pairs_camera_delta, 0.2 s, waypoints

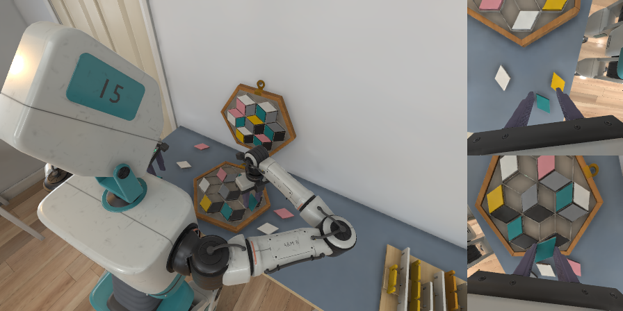R 73 185 870, 0 70 72, 88 -34 33, 43. L -333 83 965, 0 70 72, -23 70 -68, 58. Base. Camera 834, 0 -69 -72

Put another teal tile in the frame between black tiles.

R: position x=-18 y=-17 z=+30 rotation rx=+0.4 ry=-4.0 rz=-3.8 grip=-9 | L: position x=-39 y=-6 z=+24 rotation rx=+0.1 ry=+1.9 rz=+3.0 | base forward=+0 left=+0 turn_left=+0.0
